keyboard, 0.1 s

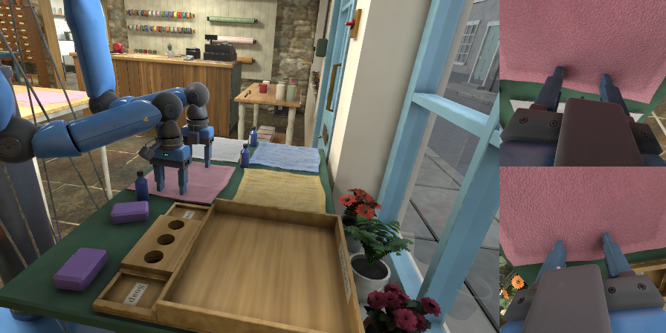R -194 389 709, 0 100 0, 98 0 -21, 56. L -152 390 898, 0 100 0, -98 0 21, 56. Base. Camera 1189, 2 40 91, 100 -6 0

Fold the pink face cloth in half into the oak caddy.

R> f2 L> d1 f1
